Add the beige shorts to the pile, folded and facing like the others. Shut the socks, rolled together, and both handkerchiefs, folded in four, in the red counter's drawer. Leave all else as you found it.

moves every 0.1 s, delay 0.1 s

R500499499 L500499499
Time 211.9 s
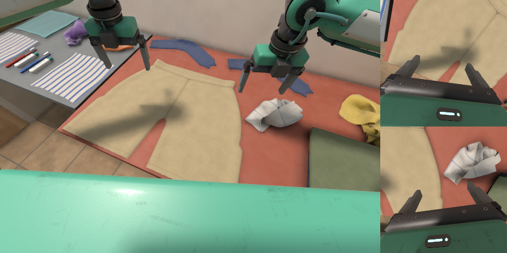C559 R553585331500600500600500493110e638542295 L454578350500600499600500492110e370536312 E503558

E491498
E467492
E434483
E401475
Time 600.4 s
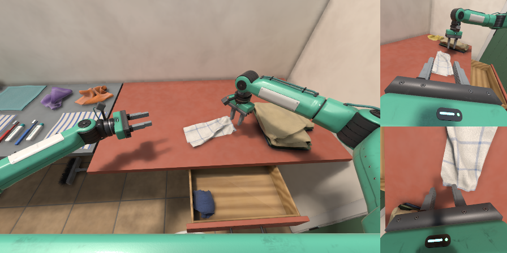C548 R557638379500600496440503580038e620579312 L461612359592509537537500407046e351596267 E500548

R498503497502489500500
R498502498502492500500e499498501
hold
hold
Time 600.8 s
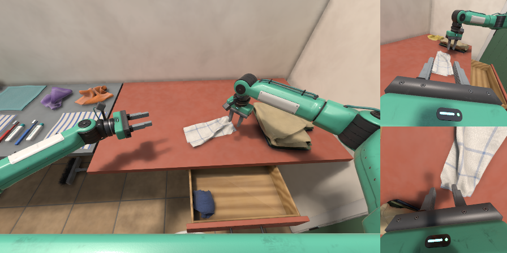C548 R556640378500600500427501569038e621579311 L461612359592509537537500407046e351596267 E500548

R500499499500500501500
hold
hold
hold
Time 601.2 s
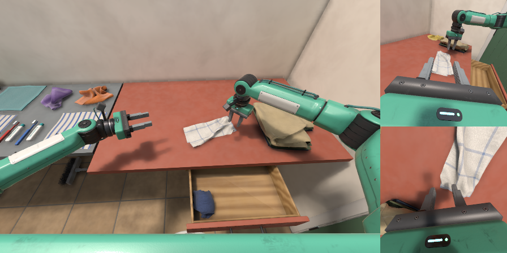C548 R556640378500600500427500568038e621579311 L461612359592509537537500407046e351597267 E500548

R501500499 L501499499
R502500499 L502499499
hold
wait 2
R501501499500499499500
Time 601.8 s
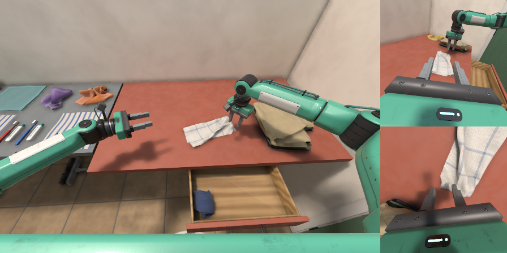C548 R556640378500600500427500568038e621579311 L461612359592509537537500407046e351597268 E500548

R502504499499498499500
R502507499499497499500
R502509498499496498497
R502512498499495498500
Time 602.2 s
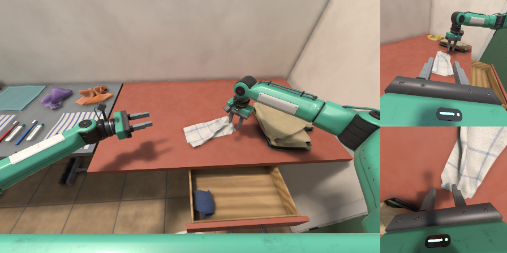C548 R557643378501600499424502565038e620579311 L461612359592509537537500407046e351597268 E500548

R503514498498495498497
R503516498498495498500
R502516499499496498500
R501514499
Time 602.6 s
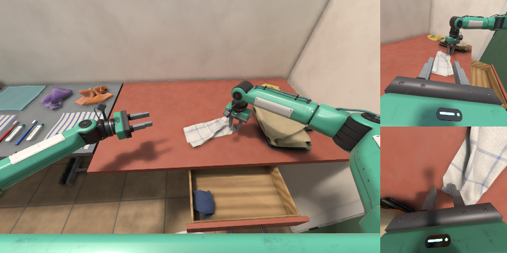C548 R558650378505600496420506560034e619582312 L461612359592509537537500407046e351597268 E500548

R501512499500499499500
R501509499
R500506499
R500503499
